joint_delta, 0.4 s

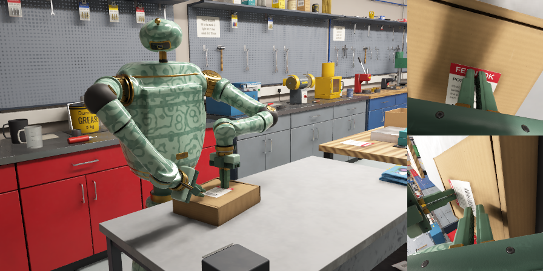R joints 100 35 -147 100 -150 -36 136, 377 -94 89, -15 82 -55, 11 -54 -84, 6. L joints 66 24 -89 112 93 -106 43, 353 43 77, 3 -4 -100, 98 18 2, 5. Torso joints 383. Base. Camera 1314 -855 525, -75 63 -19, 65 76 -4

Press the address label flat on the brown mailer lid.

R503518502493447495546494 L500500500500500500499502 T499 B500500500
